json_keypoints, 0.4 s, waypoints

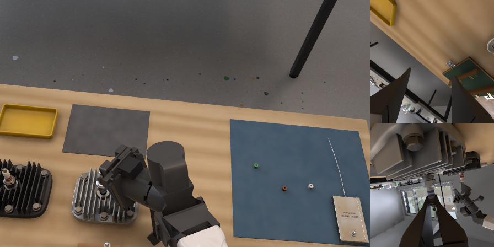R 245 -118 85, 46 80 -38, -87 50 0, 11. L 328 316 120, 49 -17 -85, -36 85 -38, 75. Camera -124 -212 832, 57 -5 -82, 9 -99 12
{"right": {"points": [189.2, -213.8, 131.1, 258.2, -125.6, 85.4, 231.4, -110.1, 85.4]}, "left": {"points": [268.8, 337.0, 222.3, 310.8, 356.9, 101.9, 345.2, 276.1, 138.1]}}

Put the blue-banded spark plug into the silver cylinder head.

{"right": {"points": [189.0, -214.2, 124.8, 253.8, -123.7, 78.8, 235.7, -113.2, 78.8]}, "left": {"points": [268.8, 337.1, 222.2, 310.7, 356.9, 101.8, 345.2, 276.2, 138.0]}}
